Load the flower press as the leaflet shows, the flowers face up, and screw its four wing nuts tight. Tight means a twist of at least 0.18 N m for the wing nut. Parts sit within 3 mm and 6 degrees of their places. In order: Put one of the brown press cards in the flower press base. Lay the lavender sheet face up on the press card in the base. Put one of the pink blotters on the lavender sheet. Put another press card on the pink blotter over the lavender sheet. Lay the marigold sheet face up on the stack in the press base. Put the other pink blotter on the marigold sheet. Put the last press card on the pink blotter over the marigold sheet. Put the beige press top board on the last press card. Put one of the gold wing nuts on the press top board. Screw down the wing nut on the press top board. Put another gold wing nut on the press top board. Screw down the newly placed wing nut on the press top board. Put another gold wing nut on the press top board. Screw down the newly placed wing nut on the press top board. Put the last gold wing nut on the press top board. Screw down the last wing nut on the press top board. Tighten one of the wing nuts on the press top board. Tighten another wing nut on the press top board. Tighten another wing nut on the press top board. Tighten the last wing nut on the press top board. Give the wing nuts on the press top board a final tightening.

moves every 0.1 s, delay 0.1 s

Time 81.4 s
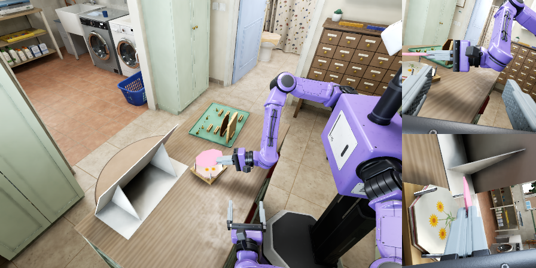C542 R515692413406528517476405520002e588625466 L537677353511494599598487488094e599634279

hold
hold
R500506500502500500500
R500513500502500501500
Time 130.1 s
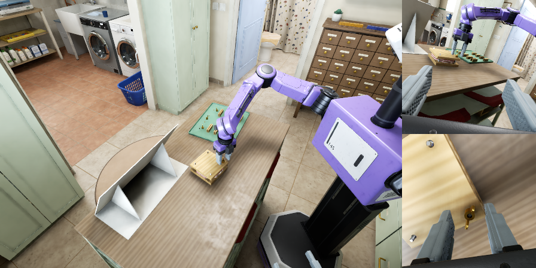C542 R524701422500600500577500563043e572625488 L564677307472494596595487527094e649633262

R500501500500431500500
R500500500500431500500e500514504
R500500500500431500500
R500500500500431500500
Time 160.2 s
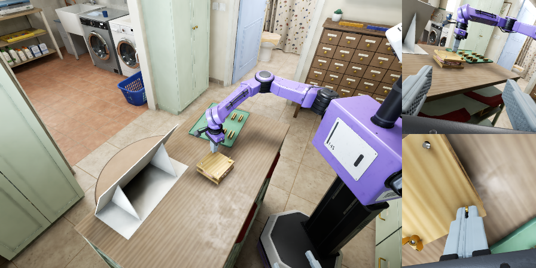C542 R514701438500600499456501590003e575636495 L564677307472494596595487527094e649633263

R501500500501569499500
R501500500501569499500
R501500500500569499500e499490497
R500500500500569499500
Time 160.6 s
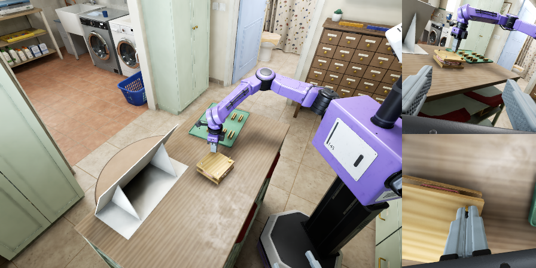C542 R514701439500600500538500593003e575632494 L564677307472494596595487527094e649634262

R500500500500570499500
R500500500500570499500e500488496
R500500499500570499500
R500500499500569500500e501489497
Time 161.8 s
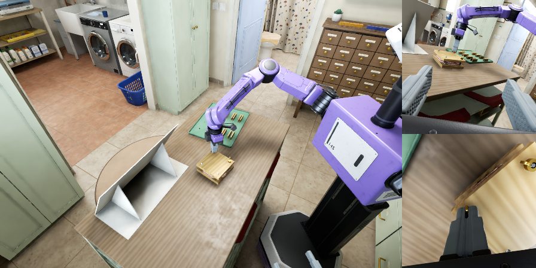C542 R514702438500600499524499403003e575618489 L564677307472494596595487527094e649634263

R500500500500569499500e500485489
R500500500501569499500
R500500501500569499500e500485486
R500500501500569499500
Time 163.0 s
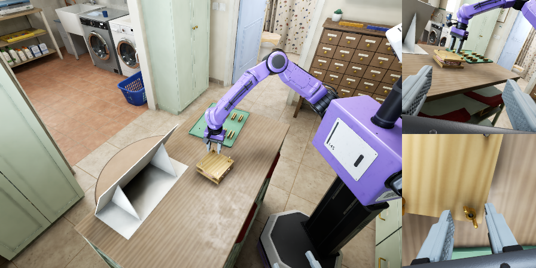C542 R514702438501600499405501531043e576603474 L564677307472494596595487527094e649633263

R500500500500458500500e499510514
R501500500500439500500
R500500500500432501500e499518522
R500500500500431501500
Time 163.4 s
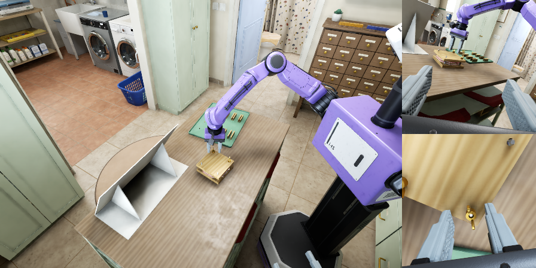C542 R514702438501600499400501492043e575605477 L564677307472494596595487527094e649633263

R500500500499431501500e499520520
R500500500500431500500
R500500500500431500500e499520516
R500500500500431500500
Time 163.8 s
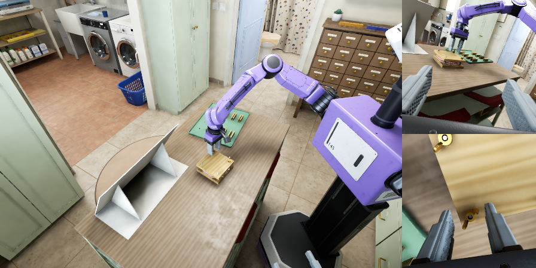C542 R514702438500600499448500415043e575613485 L564677307472494596595487527094e649633262

R500500501500431500500
R500500501500431500500e500516511
R500500500500431501500
R501500500499431500500
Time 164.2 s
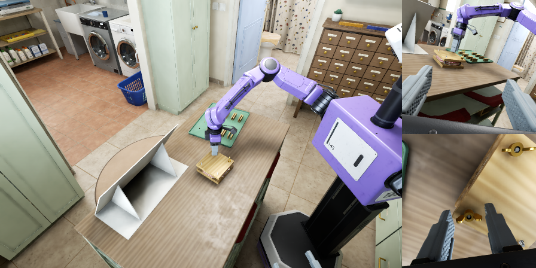C542 R514702439501600500528499404043e575619489 L564677307472494596595487527094e649633263

R500500500499431500500e500516508
R500500500500431500500
R500500500500431501500
R500500500500431501500e500514506
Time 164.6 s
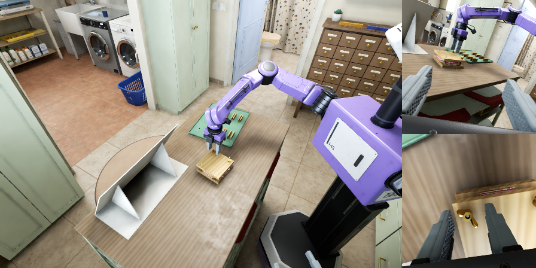C542 R514702439501600499585499448043e575623491 L564677307472494596595487527094e649634262

R501501500499431501500
R500500500500431500500
R500500500500431500500e501511504
R500500500500431501500
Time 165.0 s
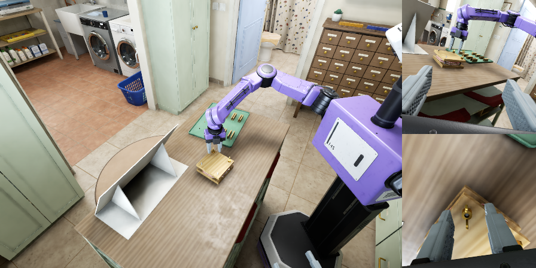C542 R514702439501600499596500528043e575627493 L564677307472494596595487527094e649633263

R501501500499431501500e501513505
R500500500499431501500
R500500500500432500500e500512502
R500500500500432500500
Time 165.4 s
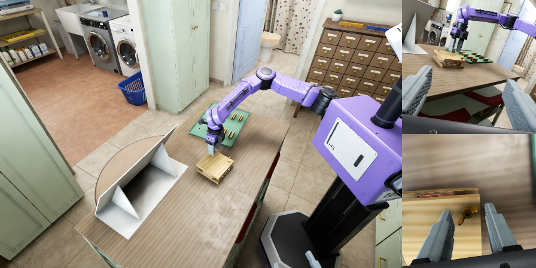C542 R514702438500600499543501590043e575631494 L564677307472494596595487527094e649633263

R500500500500431500500
R500499500499431501500e501510503
R500500500499431501500
R500500500499431501500e500513502
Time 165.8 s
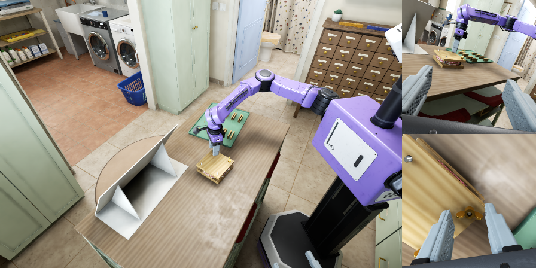C542 R514702439501600500462501593043e575635495 L564677307472494596595487527094e649634262

R500500500500432501500
R500500500500450500500
R500500500500472500500
R500500500
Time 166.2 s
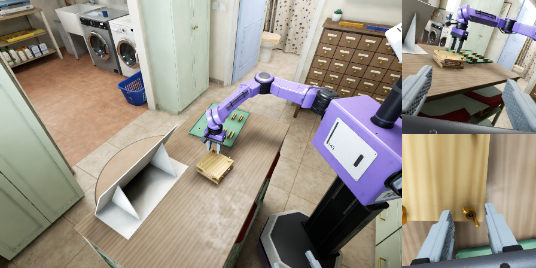C542 R514702438500600499408501538043e575638495 L564677307472494596595487527094e649634262

hold
hold
R500500501500501500460
R500500500500501500460
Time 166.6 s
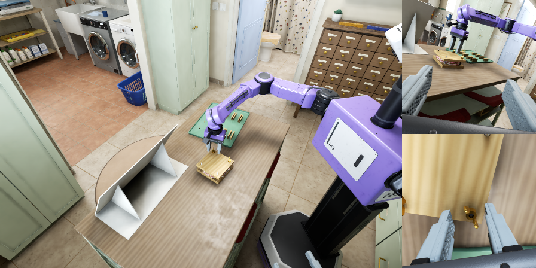C542 R514702438501600499405501531043e575639495 L564677307472494596595487527094e649634262

R500500500500500500462
R501500500500500500500
R501500500500509500500e500503501
R500500500500530500500
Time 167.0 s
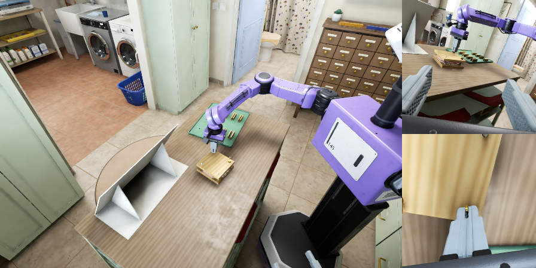C542 R514702439500600499405501531003e575638495 L564677307472494596595487527094e649634262

R500500500500552499500
R500500500500565499500e499490498
R500500500500569499500
R500500500501569499500e499493498
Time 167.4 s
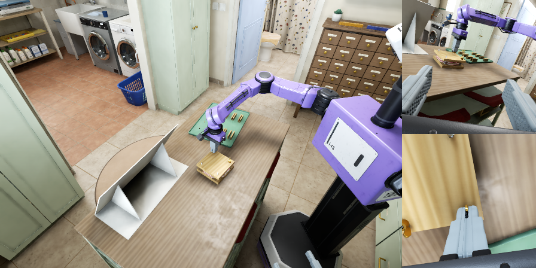C542 R514702439501600499431501573003e575637495 L564677307472494596595487527094e649633263

R500500500501569499500
R500500500501569499500
R500500500500569499500
R500500500500569499500e499490497
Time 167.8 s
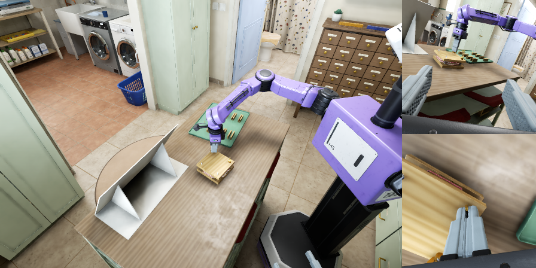C542 R514702439500600499508501600003e575634495 L564677307472494596595487527094e649633263

R500500500500569499500
R500500500500569499500
R500500500500569499500e499490496
R500500500500569499500
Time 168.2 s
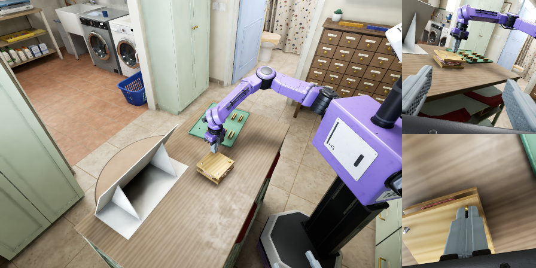C542 R514702438500600499579501561003e575630494 L564677307472494596595487527094e649633263

R500500500500569499500
R500500500500569499500e500488495
R500500500500569499500
R500500500500569499500
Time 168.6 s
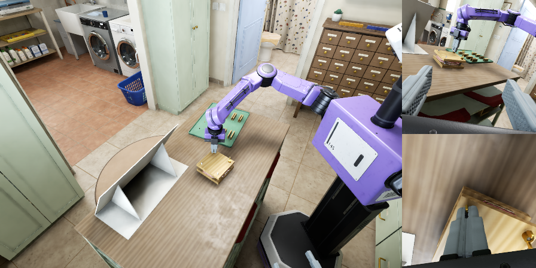C542 R514702438500600500598500483003e575625492 L564677307472494596595487527094e649633263

R500500500500569500500e500486494
R500500500500569500500
R501500500500569499500e500488494
R501500500500569499500
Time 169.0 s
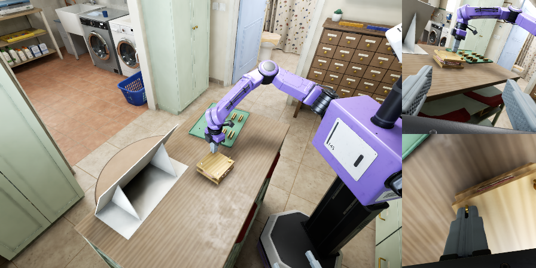C542 R513702438500600499544499410003e575619489 L564677307472494596595487527094e649633262

R501500500500570499500
R501500500500569499500e500484489
R500500500500569499500
R500500500500569499500e500485487
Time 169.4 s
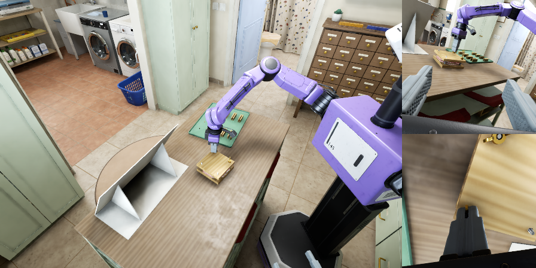C542 R514702438500600499472499404003e575615487 L564677307472494596595487527094e649633262

R500500500500569499500
R500500500500569499500e501484485
R500500500500569499500
R500500500500569499500e501484482
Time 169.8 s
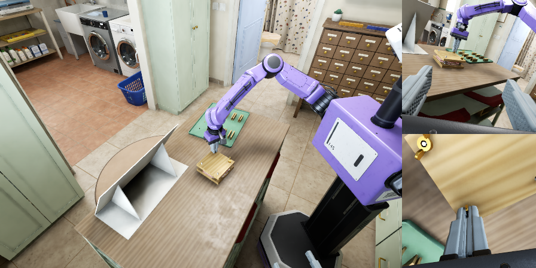C542 R514702439501600499406500466003e575608480 L564677307472494596595487527094e649633262

R500500500500561500540
R500500500500539500500
hold
R500499500500504500500
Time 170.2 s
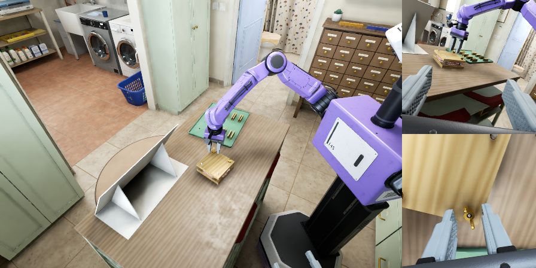C542 R514702438501600499404501528043e576604475 L564677307472494596595487527094e649633263

R500500501500491500500
R500500500500470500500
R500500500500448500500
R500500500500435501500e499515518
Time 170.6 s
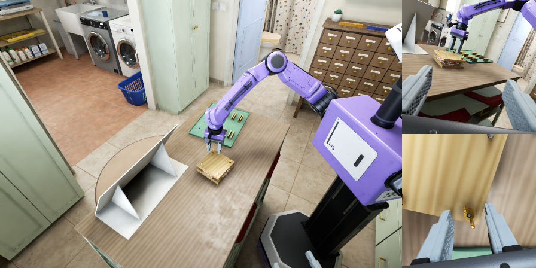C542 R514702439501600499402501520043e576604476 L564677307472494596595487527094e649633263

R500500501500431501500
R500501501500431501500e499520520
R500500500500431500500
R500500500500431500500
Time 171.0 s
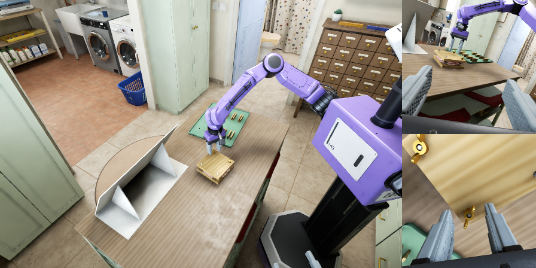C542 R514702439500600500424500435043e575611483 L564677307472494596595487527094e649634262

R500500500500431500500e499518514
R500500500499431500500
R500500500499431500500
R500500500499431500500e500517510
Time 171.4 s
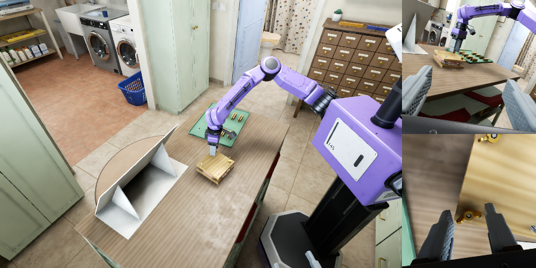C542 R514702438501600499497499400043e575617488 L564677307472494596595487527094e649633262

R500500500500431501500
R500500500500431501500
R500500500500431501500e500515508
R500500500500431500500
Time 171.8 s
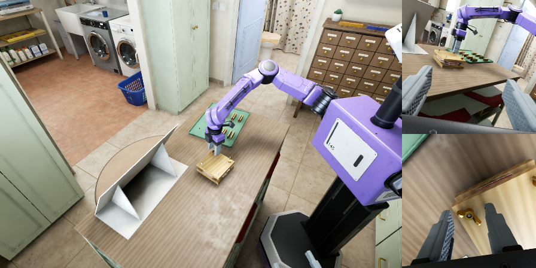C542 R514702439500600499573499431043e575622491 L564677307472494596595487527094e649634262

R500500500500432500500
R500500500500432500500e500514505
R501500500499431501500
R501500500499431501500
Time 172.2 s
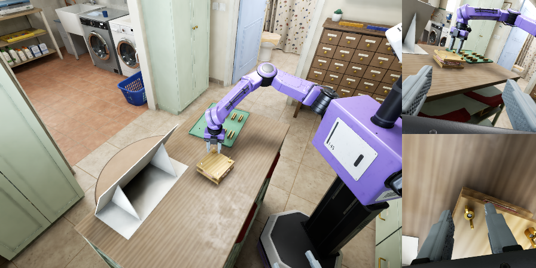C542 R514702438501600500600499507043e575627493 L564677307472494596595487527094e649633263

R500500500499431501500e501513505
R500500500500431501500
R500500500500431501500
R500500500500431501500
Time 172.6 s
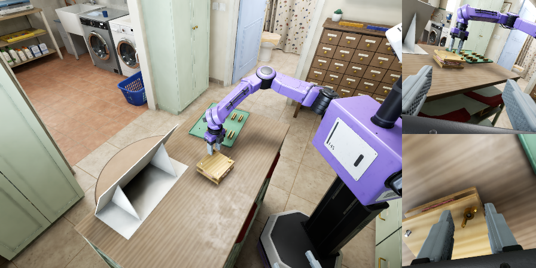C542 R514702438501600499569500572043e575631494 L564677307472494596595487527094e649633263

R500500500500431500500e500513502
R500500500500431500500
R500501500500431500500
R500500500499431501500
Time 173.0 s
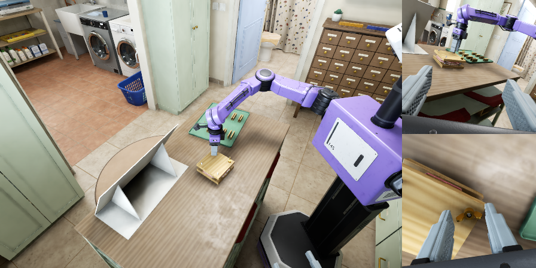C542 R514702438501600500482501598043e575635495 L564677307472494596595487527094e649634262

R500500500499431501500e501511503
R500499500499431501500
R500501500500440500500
R500501501500461500500
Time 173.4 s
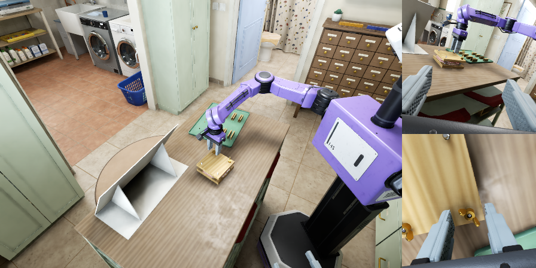C542 R514702438500600499421501561043e575638495 L564677307472494596595487527094e649633263

hold
R500500500500496500500
hold
hold
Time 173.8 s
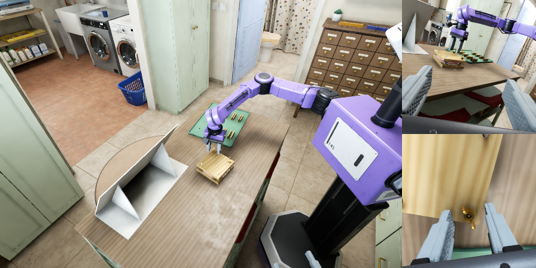C542 R514702438501600499405501531043e575639495 L564677307472494596595487527094e649633263

R500499500500500500460
R500499500500500500460
R501500500500500500472
Re500504501
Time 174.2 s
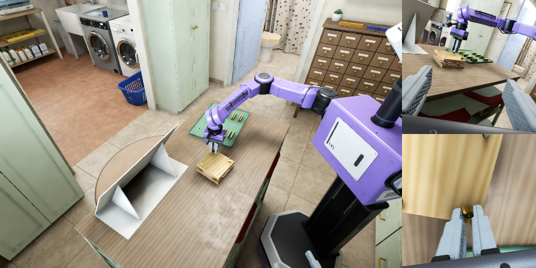C542 R514702438501600499405501531003e575639495 L564677307472494596595487527094e649633263

R500500500500509500500
R500500500500530500500
R500500500500552500500
R500500500500565500500e500493500
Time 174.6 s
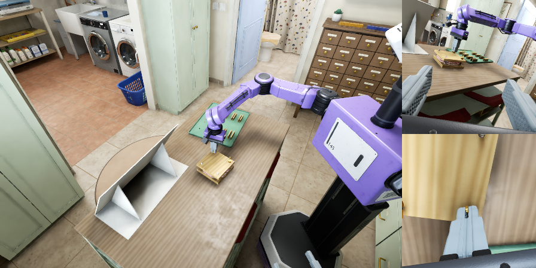C542 R514702438501600499409501541003e575639495 L564677307472494596595487527094e649634262

R501500500500568499500
R501500500500569499500
R501500500500569499500
R501501500501569499500e499491497
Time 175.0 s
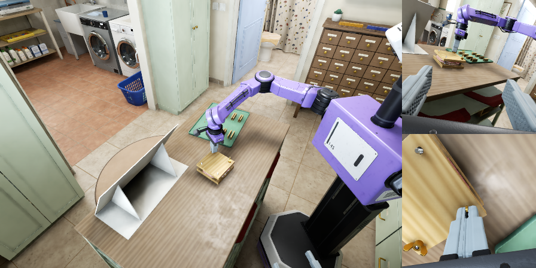C542 R513702439500600499476501597003e575634495 L564677307472494596595487527094e649633263

R501501500501569499500
R500500500500569499500
R500500500500569499500e499491497
R500500500500568499500
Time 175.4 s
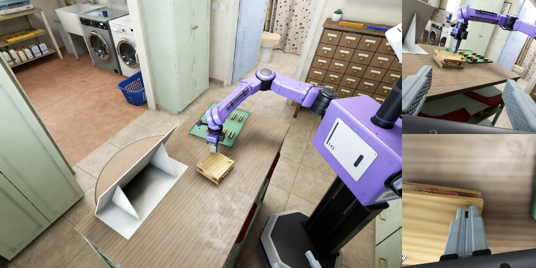C542 R514702439500600500556501583003e575631494 L564677307472494596595487527094e649634262

R500500499500569499500
R500500499500569499500
R500500499499569499500e500488496
R500500499500569499500
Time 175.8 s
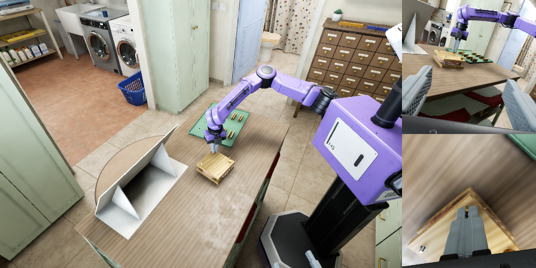C542 R514702439500600500599500514003e575626492 L564677307472494596595487527094e649633263

R500500500500569500500e500490496
R499500500500569500500
R500500500500569500500e500488495
R499500500500569500500
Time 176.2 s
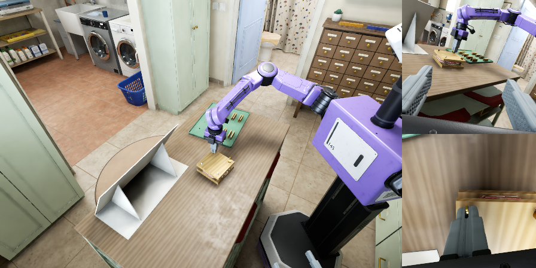C542 R514702439500600500583499445003e575624491 L564677307472494596595487527094e649634262

R499500500500569499500e500487493
R499500500500569499500
R499500500500569499500e500486491
R500500500500569499500
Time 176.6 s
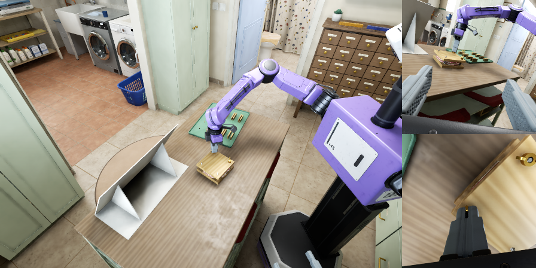C542 R514702438500600499504499400003e575617488 L564677307472494596595487527094e649634262

R500500500500569499500e500485489
R500500500500568499500
R500500500500569499500e500484486
R500500500500569499500
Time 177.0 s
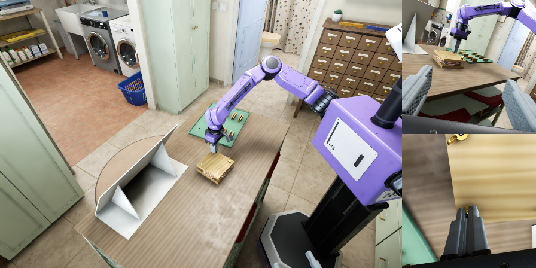C542 R514702438500600499437500423003e575613485 L564677307472494596595487527094e649633262

R500500501500569499500e501483483
R500500501500568499500
R501500501500560499514
R501500501501539500512
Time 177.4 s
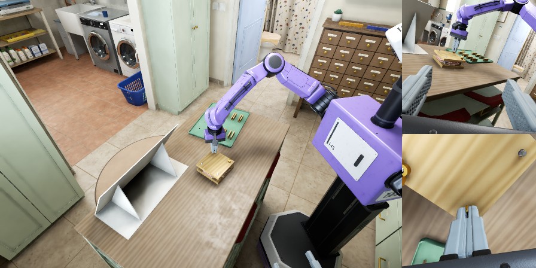C542 R513702438501600499400501495003e575607479 L564677307472494596595487527094e649633263

hold
hold
R500500500500500500500
hold
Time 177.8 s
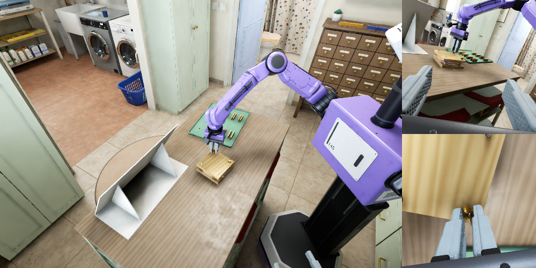C542 R514702439501600499404501529015e576603475 L564677307472494596595487527094e649633263

hold
R500488500500500500508e504491495
R499477504500496500500e509486498
R498473519500479500500e512490514
R497481538500458500500e512504535
R496495556500443500500e511518549
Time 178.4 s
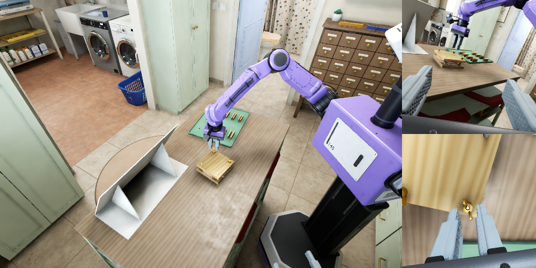C542 R513695442500600500401500516023e579601479 L564677307472494596595487527094e649633262

R494506565500438500500e512526551
R494512567500438500500e512531548
R494512566500438500500e513533543
R495511565500438501500
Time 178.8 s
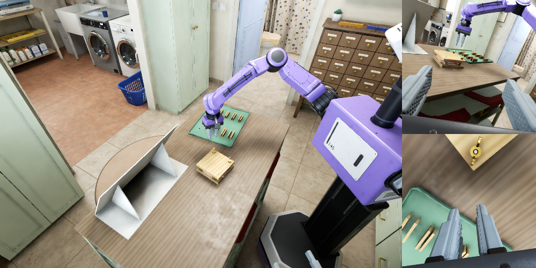C542 R511697464500600499416500446023e583611496 L564677308472494596595487527094e649633263

R495512566501437501500
R495512567501437501500
R495513568501437500500e509528520
R494513567501437500500e508527516
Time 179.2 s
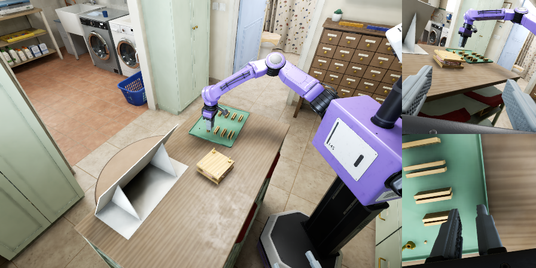C542 R509701487500600499476499403023e587621506 L564677307472494596595487527094e649634262

R494512566501437500500e503526511
R494511564501437501500
R495510560501438501500
R496509549500438501500
